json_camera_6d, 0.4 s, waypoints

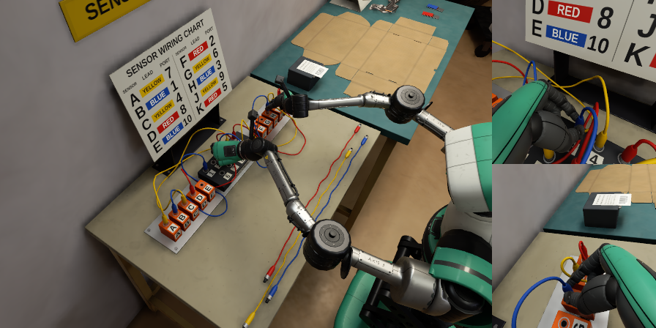R 89 -218 1281, -64 20 74, 51 -62 60, 1, tips 13 34 125, 17 55 127, 7 45 63, -10 43 55, -22 42 50. L -86 -54 1170, -18 -3 98, 98 -11 18, 0, tips 16 -37 123, 16 -59 125, 7 -45 63, -10 -43 55, -22 -42 51. Base. Camera 1805, 2 -63 -78
{"right": {"position": [0.089, -0.218, 1.281], "rotation": [-0.575, -0.763, -0.296, 0.507, -0.616, 0.603], "gripper": 0.001, "thumb": [0.013, 0.034, 0.125], "index": [0.017, 0.055, 0.127], "middle": [0.007, 0.045, 0.063], "ring": [-0.010, 0.043, 0.055], "little": [-0.022, 0.042, 0.050]}, "left": {"position": [-0.086, -0.054, 1.170], "rotation": [-0.103, -0.994, -0.047, 0.977, -0.110, 0.181], "gripper": 0.000, "thumb": [0.016, -0.037, 0.123], "index": [0.016, -0.059, 0.125], "middle": [0.007, -0.045, 0.063], "ring": [-0.010, -0.043, 0.055], "little": [-0.022, -0.042, 0.051]}, "base": [0.000, 0.000, 0.000]}

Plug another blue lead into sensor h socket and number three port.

{"right": {"position": [0.087, -0.216, 1.285], "rotation": [-0.578, -0.762, -0.292, 0.507, -0.616, 0.603], "gripper": 0.000, "thumb": [0.017, 0.060, 0.115], "index": [0.021, 0.031, 0.116], "middle": [0.007, 0.045, 0.063], "ring": [-0.010, 0.044, 0.055], "little": [-0.022, 0.042, 0.050]}, "left": {"position": [-0.087, -0.051, 1.175], "rotation": [-0.103, -0.994, -0.047, 0.977, -0.110, 0.181], "gripper": 0.000, "thumb": [0.018, -0.060, 0.113], "index": [0.021, -0.035, 0.114], "middle": [0.007, -0.045, 0.063], "ring": [-0.010, -0.043, 0.055], "little": [-0.022, -0.042, 0.051]}, "base": [0.000, 0.000, 0.000]}
